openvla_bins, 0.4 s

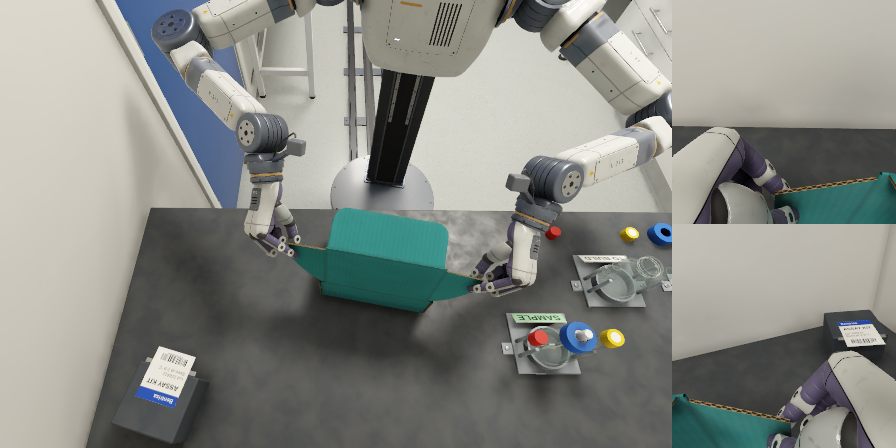R -80 51 700, 51 70 50, -56 71 -42, 0, tips 14 40 123, 17 51 125, 6 44 70, -10 40 62, -21 39 56. L 249 109 675, -64 50 59, -24 -85 47, 0, tips 13 -43 123, 17 -54 126, 7 -44 68, -10 -40 61, -21 -40 55. Base. Camera 1638, 1 -46 -89

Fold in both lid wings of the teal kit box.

157 112 140 119 175 195 1 128 128 128 128 128 128 128 128 125 128 128 126 128 128 126 108 103 143 126 79 64 0 128 129 129 129 129 128 128 128 125 128 128 127 128 128 126 128 128 128
